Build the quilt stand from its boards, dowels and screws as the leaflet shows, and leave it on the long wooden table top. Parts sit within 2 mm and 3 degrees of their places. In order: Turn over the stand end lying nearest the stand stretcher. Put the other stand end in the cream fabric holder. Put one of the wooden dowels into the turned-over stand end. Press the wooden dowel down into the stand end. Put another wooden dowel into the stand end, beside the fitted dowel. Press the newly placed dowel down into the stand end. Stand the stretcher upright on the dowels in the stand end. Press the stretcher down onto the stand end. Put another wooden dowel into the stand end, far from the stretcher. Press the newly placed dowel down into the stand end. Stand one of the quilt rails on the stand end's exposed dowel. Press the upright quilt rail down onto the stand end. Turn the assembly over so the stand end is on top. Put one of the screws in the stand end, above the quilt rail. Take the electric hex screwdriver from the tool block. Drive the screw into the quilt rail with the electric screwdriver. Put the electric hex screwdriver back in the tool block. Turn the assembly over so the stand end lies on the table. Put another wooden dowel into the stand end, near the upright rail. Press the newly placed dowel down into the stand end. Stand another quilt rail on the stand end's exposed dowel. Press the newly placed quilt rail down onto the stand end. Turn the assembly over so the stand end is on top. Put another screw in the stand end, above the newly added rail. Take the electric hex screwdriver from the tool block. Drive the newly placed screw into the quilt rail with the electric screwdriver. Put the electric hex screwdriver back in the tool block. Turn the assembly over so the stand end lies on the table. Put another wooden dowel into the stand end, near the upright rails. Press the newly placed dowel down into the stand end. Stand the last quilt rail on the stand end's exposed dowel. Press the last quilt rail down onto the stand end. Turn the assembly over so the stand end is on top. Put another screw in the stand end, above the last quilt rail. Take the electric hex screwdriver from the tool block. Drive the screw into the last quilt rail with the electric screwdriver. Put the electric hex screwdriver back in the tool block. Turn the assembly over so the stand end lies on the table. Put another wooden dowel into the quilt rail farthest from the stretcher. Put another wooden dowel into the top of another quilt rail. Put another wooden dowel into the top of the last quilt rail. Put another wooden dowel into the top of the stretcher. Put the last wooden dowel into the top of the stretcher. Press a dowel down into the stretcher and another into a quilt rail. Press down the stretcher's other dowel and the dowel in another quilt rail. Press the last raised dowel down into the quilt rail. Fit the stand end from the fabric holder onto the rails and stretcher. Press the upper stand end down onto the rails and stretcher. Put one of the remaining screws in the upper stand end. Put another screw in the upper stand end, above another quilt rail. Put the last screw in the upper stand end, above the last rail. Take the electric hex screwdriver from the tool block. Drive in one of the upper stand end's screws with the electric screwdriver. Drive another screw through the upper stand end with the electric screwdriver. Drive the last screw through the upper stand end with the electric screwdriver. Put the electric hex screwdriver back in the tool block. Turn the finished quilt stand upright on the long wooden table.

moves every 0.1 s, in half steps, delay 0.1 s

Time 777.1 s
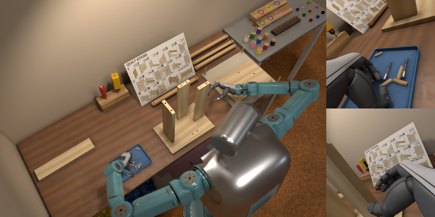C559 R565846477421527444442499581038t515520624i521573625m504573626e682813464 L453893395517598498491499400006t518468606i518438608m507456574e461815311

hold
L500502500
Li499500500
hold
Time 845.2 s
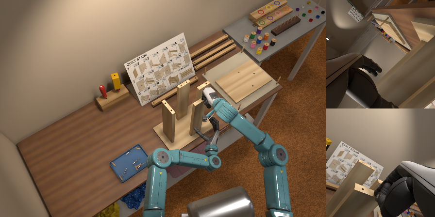C559 R548801444482593533478464591000t521544580i517551626m506543575e617799371 L551844432442499581419498442084t515503624i521404626m504404625e495811370

Ri501493498
hold
Ri501492497
R497544506e496524502
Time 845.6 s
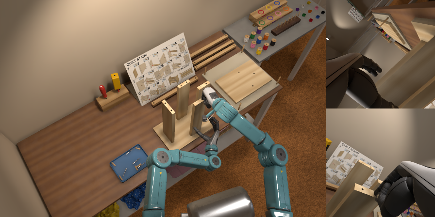C559 R548801444482593533478464590000t521544580i517551626m506543575e617799371 L551844432442499581419498442084t515503624i521404626m504404625e495811370

R497548506i501492497
R497552506i501494498
hold
hold
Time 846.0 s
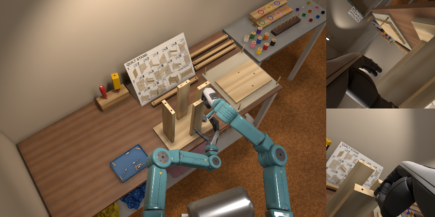C559 R548802443481592533478463590000t521544580i516553626m506544575e617801371 L551844432442499581419499442084t515503624i521404626m504404625e495811370

Ri502491497
Ri502490497
Ri502489496
Ri502488496
Ri502486495
R497550506i502486495
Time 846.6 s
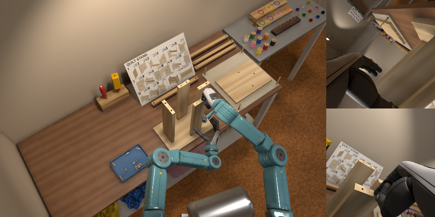C559 R548802443481592534478463590000t521544580i517551625m506543575e617801371 L551844432442499581419499442084t515503624i521404626m504404625e495811370

R497552506i502487495
Ri502487495
R497552506
Ri502487495
Ri503486494
hold
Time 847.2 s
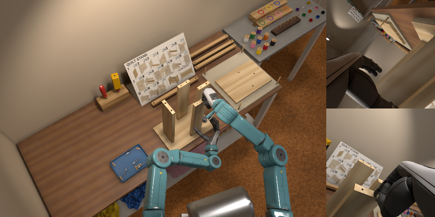C559 R548802443481592534478463590000t521544580i517551625m506543575e617801371 L551844432442499581419498442084t515503624i521404626m504404625e495811370

Ri503485494
hold
R496556506
R494560505i503483493
R494562505
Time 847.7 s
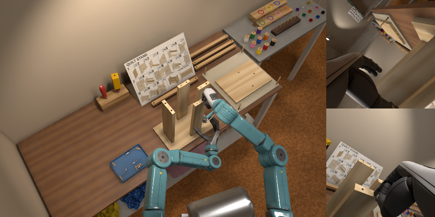C559 R548802443481592534478462590000t521544580i517551625m506543575e617801371 L551844432442499581419499442084t515503624i521404626m504404625e495811370

Ri503482493
hold
hold
hold
hold
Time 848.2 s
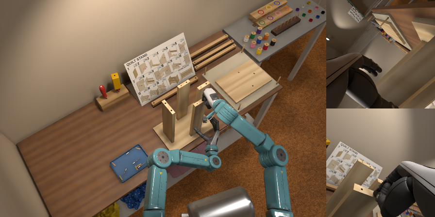C559 R548802444481592535479462590000t521544580i518549625m506543575e617801371 L551844432442499581419498442084t515503624i521404626m504404625e495811370

R494544503492498497500
R496526502494498497500
R498512500496500500500
R498496498498500500500i502485493
R498478498i502488494
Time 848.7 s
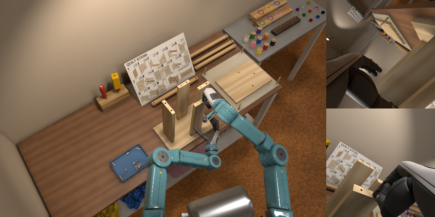C559 R548802444481592534479462590000t521544580i519543623m506543575e618801371 L551844433442499581419498442084t515503624i521404626m504404625e495811370

R498462498i502491495
R500460500t500501500i499503501
R500468500i498510504
R500482500i498509504
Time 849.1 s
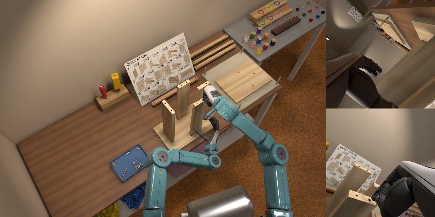C559 R548795444481592534478463590000t521544580i519539621m506544575e616796371 L551844433442499581419498442084t515503624i521404626m504404625e495811370

Ri499507503
hold
hold
hold
hold
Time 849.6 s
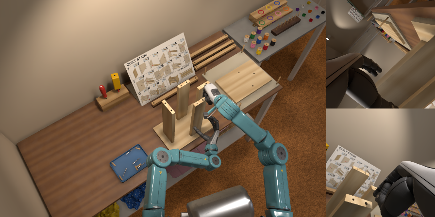C559 R548793443481592534478462590000t521544580i517548624m506544575e616795370 L551844433442499581419498442084t515503624i521404626m504404625e495811370

R502504502
hold
hold
hold
L489496493495498492500
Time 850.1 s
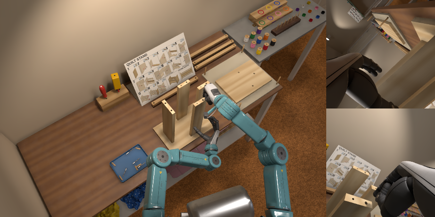C559 R548793444481592534478463590000t521544580i517548624m506544575e616795371 L551844433442499581419498442084t515503624i521404626m504404625e495811370

L475492484490498481500
L462484475482496470500e446482499
L450482470477496464500e432480496
L443478465473494460500
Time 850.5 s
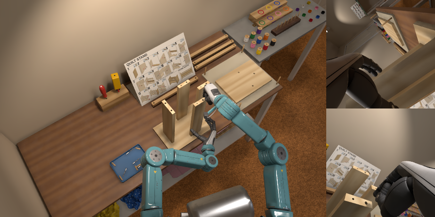C559 R548793444481592534478462590000t521544580i517548624m506544575e616795371 L544842428442520579420507440084t515502624i521404626m504404625e484808370

L437478462472494457500
L435476462472494455500
L435478462470494453500
L435480462470492453500e405494462
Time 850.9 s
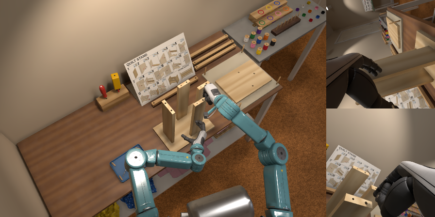C559 R548793444481592534478462590000t521544580i517548624m506544575e616795371 L531838419451553569427518434084t515502624i521404626m504404625e464807365

L433480462470492455500
L433478462472494455500
L433480462472494455500
L433480464470494455500
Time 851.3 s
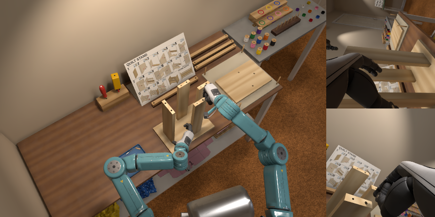C559 R548793444481592534478462590000t521544580i517548624m506544575e616795371 L518835411470579553437526427084t515502624i521404626m504404625e444806354

R500500500 L433480464470494455500
L433482464470494455500
L431484462470494455500
L431484462470494453500
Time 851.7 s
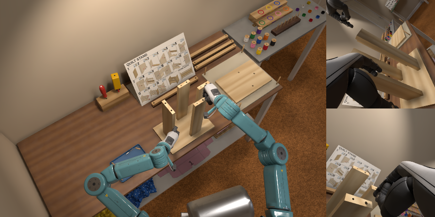C559 R548793444481592534478462590000t521544580i517548624m506544575e616795371 L503831401501595531451528417084t515503624i521404626m504404625e428807335

L431484464470494453500
L433484464470494455500
L435486462470494455500
L443488467475496460500
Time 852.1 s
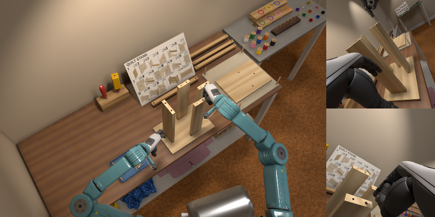C559 R548793444481592534478463590000t521544580i517548624m506544575e616795371 L492828394528595514462524411084t515503624i521404626m504404625e419807315

L452490474479496468500
L465494481484498477500
L479498488489498485500
L490500495
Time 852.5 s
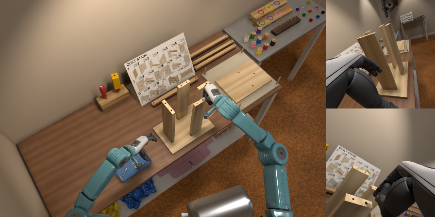C559 R548793444481592534478463590000t521544580i517548624m506544575e616795371 L484826389545589504468521407084t515502624i521404626m504404625e417807305

L498500498498500498500
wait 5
L502500500
hold
hold
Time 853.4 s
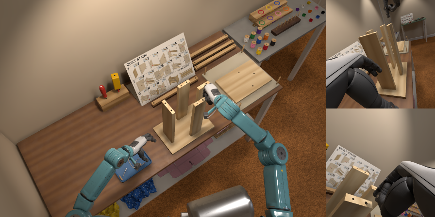C559 R548793444481592534478463590000t521544580i517548624m506544575e616795371 L484826389546589504468520407084t515502624i521404626m504404625e417807305

hold
B502498502
B507494508
B514487517
B522480526
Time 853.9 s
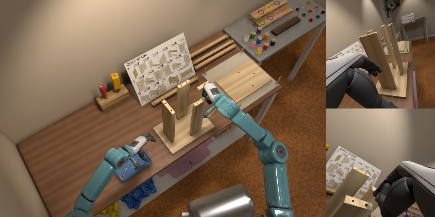C559 R547793446480592534476462590000t521544580i517548624m506544575e616795375 L484826390546589505471520407084t515502624i521404626m504404625e419807304

L502502502 B529474535
B535469542
B540465548
B545462553
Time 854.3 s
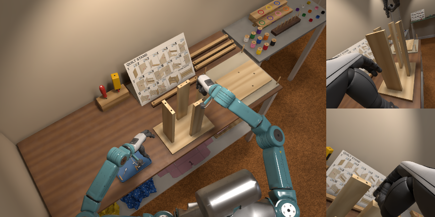C559 R538793459477592531465463586000t521544580i517548624m506544575e616795397 L483826395545589511482520404084t515502624i521404626m504404625e429807303

B549459557
B551457559
B552456561
B552457561
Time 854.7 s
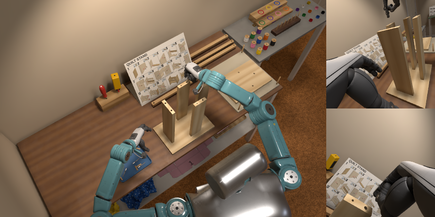C559 R523793477471592526451463578000t521544580i517548624m506544575e611795430 L480826404542589518500520402084t515502624i521404626m504404625e443807303

B550458559
B547460555
B543463551
B539467546
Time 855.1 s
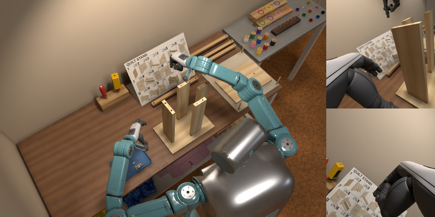C559 R506793491467592521438463569000t521544580i517548624m506544575e600795459 L476826412538589525517520403084t515502624i521404626m504404625e457807306

B533471539
B526476532
B519483524
B512489515
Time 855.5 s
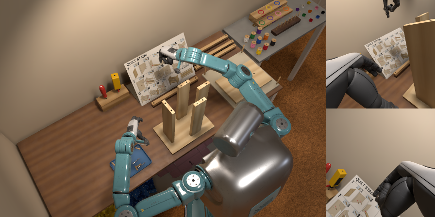C559 R495793498465592517431463562000t521544580i517548624m506544575e592795475 L473826416536589529526520406084t515502624i521404626m504404625e465807309

hold
hold
hold
hold
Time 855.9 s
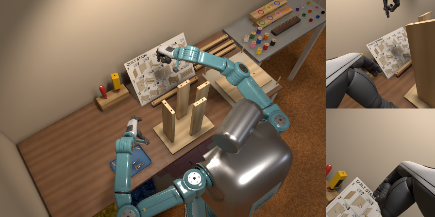C559 R494793498465592517431462561000t521544580i517548624m506544575e591795477 L473826416535589529527520406084t515502624i521404626m504404625e466807309

hold
hold
hold
hold
hold
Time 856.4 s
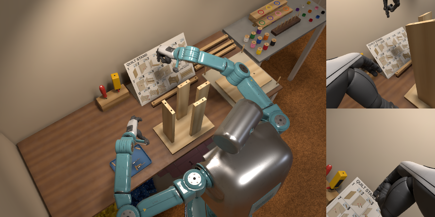C559 R494793498465592517431463561000t521544580i517548624m506544575e591795477 L473826416535589529527520406084t515502624i521404626m504404625e466807309

Rt500500502i499503501
Rt499498518i499517504m500501511
Rt497481538i500536504m499513533
Rt495458540i502546500m498544547
Rt495448524i504540496m499557537
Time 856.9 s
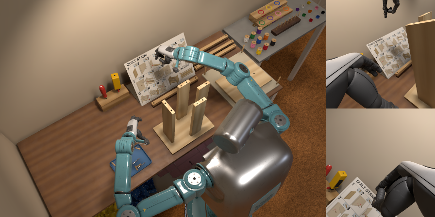C559 R494793498465592517431463561026t518528617i517581629m505557609e591795477 L473826416535589529527520406084t515502624i521404626m504404625e466807309

Rt497461506m499549516
Rt499482499i503511497m500525502
Rt500493498m500510499
hold
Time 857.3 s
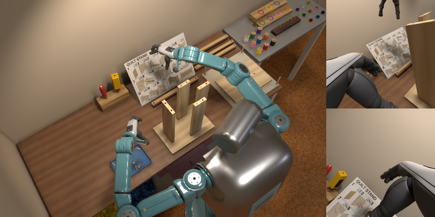C559 R494793498465592517431463561096t515489623i521604625m504605625e591795477 L473826416535589529527520406084t515502624i521404626m504404625e466807309

hold
R522498500498498500500t500508501i500494500m500494500 L487498511506498504500t500506500i500494500m500494500
R546496500494496501500t500514501i500489500m500488500 L474494524513496511500t500510499i500491499m500490500
R574494502490496501500t500514501i500487500m500487500 L458490541523496518500i500492498
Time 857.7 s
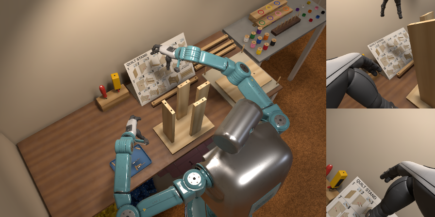C559 R498793498465592515430463561090t515494624i521597625m504600625e595796479 L470826419532589534528525407095t515508624i521398625m504398625e465807310

R590492504490494501500i500488500m500488500 L445486552528494524500
R604490503488492501500i500487500m500488500 L435484557531494531500
R614492504486492501500t500502498i500487500m500488500 L433480558535494537500
R618490504484492501500t500508499i500488500m500488500 L433478556537496541500
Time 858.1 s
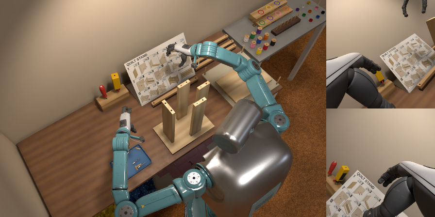C559 R519791498463593506428467561064t515504624i521581625m504585625e612800487 L456822431512584554523550417096t515512623i521398625m504394625e463808314

R618490504484490501500t500512500i500495500m500489500e589522518 L439478553536496543500
R618488502486490501500t500512500i500496500m500495500e585522511 L446478548534498543500
R618490502486492501500t500505500i500500501m500499500e588522506 L454478544534500545500
R618490504484492501500t500509499i500491499m500497499e588514500 L465478539532502547500
